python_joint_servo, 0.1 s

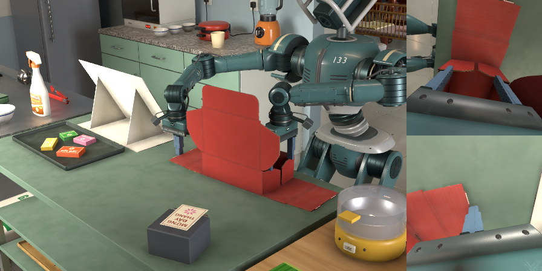R joints 82 50 -87 82 -94 86 -152, 523 -303 15, -1 2 -100, 8 -100 -2, 0. L joints 102 31 -102 95 -79 83 -23, 470 110 87, -1 -1 -100, 100 7 -1, 93. Torso joints 359. Base. Camera 1680 1146 777, -62 -70 -36, -74 67 -3
right.servo_j([1.428, 0.864, -1.518, 1.440, -1.636, 1.501, -2.647])
right.gripper.move(0.000)
left.servo_j([1.775, 0.535, -1.777, 1.665, -1.387, 1.453, -0.404])
left.gripper.move(0.093)
torso.move(0.359)
base.move(0.000, 0.000, 0.000)

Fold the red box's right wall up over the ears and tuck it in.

right.servo_j([1.434, 0.874, -1.471, 1.418, -1.544, 1.510, -2.695])
left.servo_j([1.752, 0.534, -1.797, 1.670, -1.409, 1.429, -0.401])
left.gripper.move(0.094)
torso.move(0.358)
